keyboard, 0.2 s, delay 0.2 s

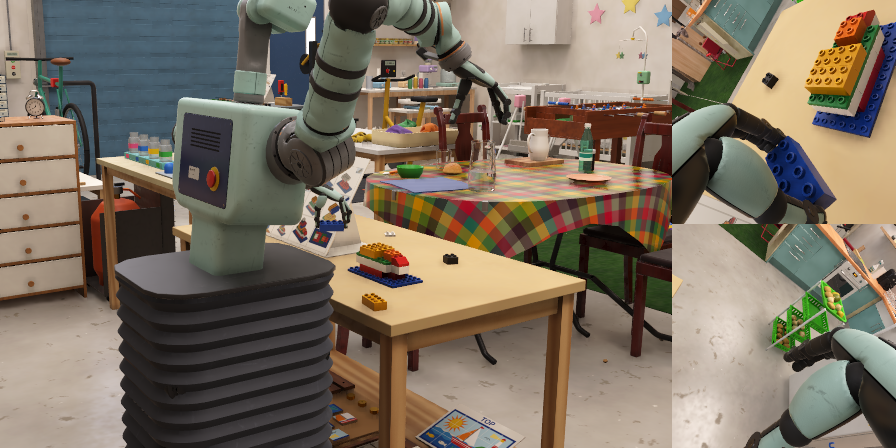R 274 129 1574, 0 100 0, 99 0 14, 81, tips 13 -10 103, 18 89 104, 3 90 105. L -11 450 2104, -1 100 0, -100 -1 -9, 59, tips 13 -4 105, 18 -77 107, 3 -75 105. Base. Camera 563, 0 21 98, 100 0 0

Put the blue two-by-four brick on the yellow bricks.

L> d37 f1 s30 q8 x15
